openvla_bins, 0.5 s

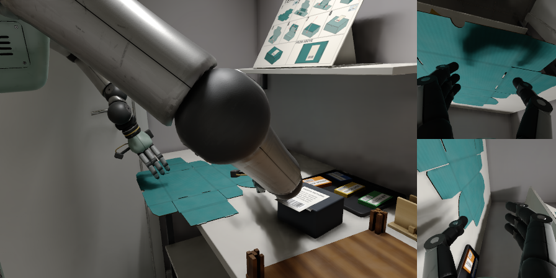R 140 83 828, -10 -4 99, -9 -99 -5, 70, tips 0 -45 145, 23 43 147, 0 43 147, -23 43 147. L -192 102 1005, 45 81 38, -47 -15 87, 100, tips 0 60 145, 23 -58 146, 0 -58 146, -23 -58 146. Base. Camera 1186, -6 -96 -26

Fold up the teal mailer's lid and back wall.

128 128 128 128 128 128 141 128 128 128 128 128 128 128 128 128 128 128 128 110 166 109 126 143 149 203 128 128 128 128 128 128 128 128 128 128 128 128 128 128 128
